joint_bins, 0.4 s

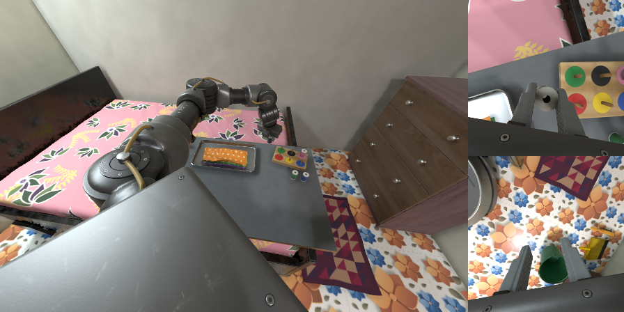R joints 106 48 -115 126 -73 -6 87, 452 -323 898, 12 -3 -99, 97 -20 12, 40. L joints 82 48 -90 80 -65 -21 130, 658 430 855, 41 10 -91, 22 -97 0, 26. Torso joints 698. Base. Head 50 47. Camera 101 61 1394, 44 53 -73, 77 -64 0

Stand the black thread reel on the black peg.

128 128 128 128 128 128 128 92 129 79 129 74 130 131 118 54 128 128 128 128 128 128
